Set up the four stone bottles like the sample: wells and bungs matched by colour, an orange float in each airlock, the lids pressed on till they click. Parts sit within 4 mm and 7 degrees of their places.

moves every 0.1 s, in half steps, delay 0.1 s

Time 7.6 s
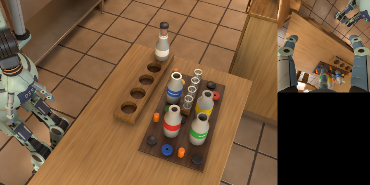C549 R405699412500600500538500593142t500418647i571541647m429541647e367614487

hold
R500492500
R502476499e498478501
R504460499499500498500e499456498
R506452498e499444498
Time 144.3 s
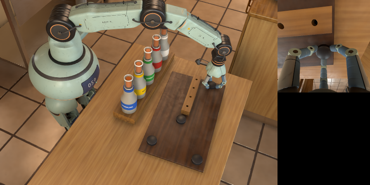C549 R592778505500600500583500556037t500474646i524513645m476514646e514675507

hold
Rt500527486
hold
R500496500
R494476502
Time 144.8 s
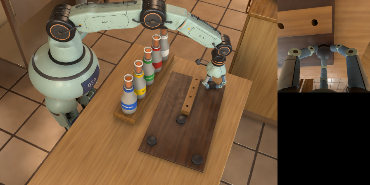C549 R592778505500600500583500556037t500474645i524513645m477514646e514675507

R486454504
R469430509
R451416517
R435408521
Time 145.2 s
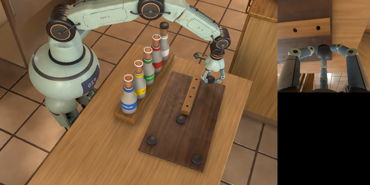C549 R587766506501600500583499556037t500474645i524513645m477514646e512664508

R428412525i464481476
R426416525
R426420525
R423418524
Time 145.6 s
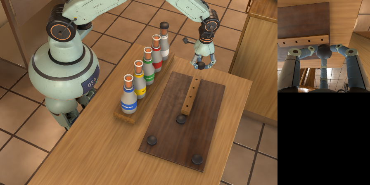C549 R572748511501600500583499556037t500474645i523514645m476514646e500640510

R422420527
R421424528
R418428527
R414430528
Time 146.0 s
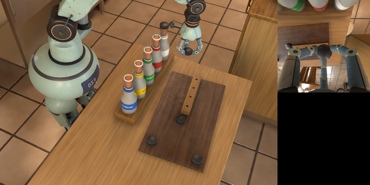C549 R555731517501600500583499556037t500474645i523514645m476514646e484622512

R414436528
R409444533
R407456532
R419478529
